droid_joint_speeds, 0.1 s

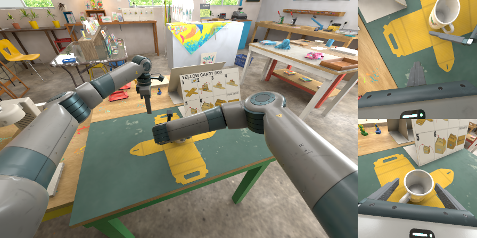R joints 88 -5 -114 91 41 -86 -61, 685 107 57, 74 -13 -66, -17 -99 0, 124. L joints 80 32 -69 67 -103 102 -40, 741 291 129, -4 -1 -100, -95 -31 4, 0. Torso joints 678. Base. Head 10 40. Camera 141 17 613, 75 13 -65, 17 -99 0

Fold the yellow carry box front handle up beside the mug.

[0.22, 0.02, 0.32, 0.37, 0.36, -0.37, 0.13, 0.03, -0.01, 0.00, 0.00, -0.01, 0.00, 0.00, 0.00, 1.00, 0.003, 0.000, 0.000, 0.00, 0.00, 0.00]
